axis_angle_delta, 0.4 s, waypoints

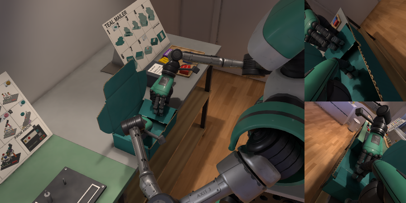R 487 -120 802, 0 15 -99, 2 99 15, 45, tips 15 19 125, 24 79 125, 6 80 126, -10 40 66, -21 39 59. L 508 31 758, 25 -3 -97, -4 100 -4, 58, tips 13 -11 124, 23 -83 125, 6 -85 125, -10 -40 64, -21 -39 58. Base. Camera 84 734 1635, 36 -68 -64, -89 -46 -1

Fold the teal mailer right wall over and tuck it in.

right position: 0.1 0.0 -0.5; rotation: -1.00 0.04 0.00 10.7; gripper: 3.9; thumb: 0.0 0.3 -0.1; index: 0.0 -0.2 -0.1; middle: 0.0 -0.4 -0.1; ring: 0.0 0.0 -0.3; little: 0.0 0.1 -0.2
left position: 0.1 0.3 -1.5; rotation: 0.89 0.46 0.04 1.2; gripper: 6.0; thumb: 0.2 0.2 0.0; index: 0.1 -0.1 0.0; middle: 0.0 0.0 0.0; ring: 0.0 0.0 0.0; little: 0.0 0.0 0.0
base: 0.0 0.0 0.0
